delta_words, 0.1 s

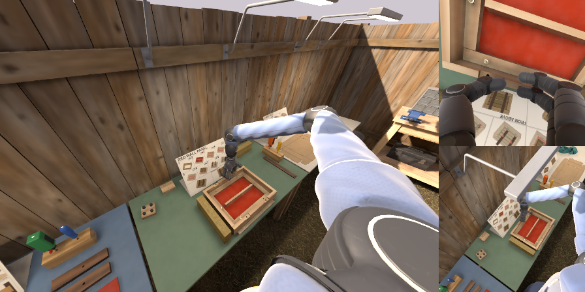R 81 816 731, 4 100 6, -62 7 -78, 19, tips 0 -22 159, 15 20 160, -15 20 160. Base. Camera 929, 0 60 80, 100 0 0

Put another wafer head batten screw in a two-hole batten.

R left 61 down 1 near 32 tipnear 1 ccw 3 open 1t500501500i500500500m500500500 B500500500
